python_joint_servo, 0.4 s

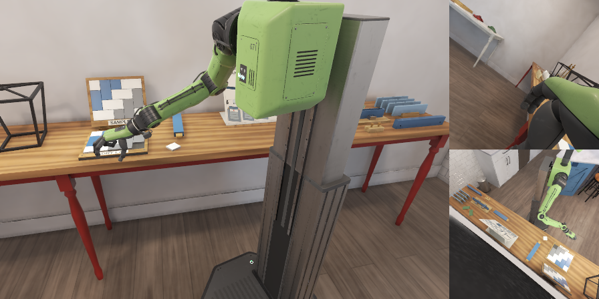R joints -22 50 100 -25 54, 455 -437 84, 35 -10 -93, 91 -20 36, 64, tips 15 7 124, 24 86 125, 6 86 125, -10 40 66. Torso joints 797. Base. Camera 462 520 628, -40 -76 -51, -89 45 2
arm.servo_j([-0.386, 0.865, 1.747, -0.438, 0.949])
arm.gripper.move(0.064)
arm.move_thumb(0.015, 0.007, 0.124)
arm.move_index(0.024, 0.086, 0.125)
arm.move_middle(0.006, 0.086, 0.125)
arm.move_ring(-0.010, 0.040, 0.066)
torso.move(0.797)
base.move(0.000, 0.000, 0.000)

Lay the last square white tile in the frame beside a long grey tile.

arm.servo_j([-0.389, 0.867, 1.751, -0.442, 0.950])
arm.move_middle(0.006, 0.087, 0.125)
arm.move_ring(-0.010, 0.041, 0.065)
base.move(-0.078, 0.000, 0.001)
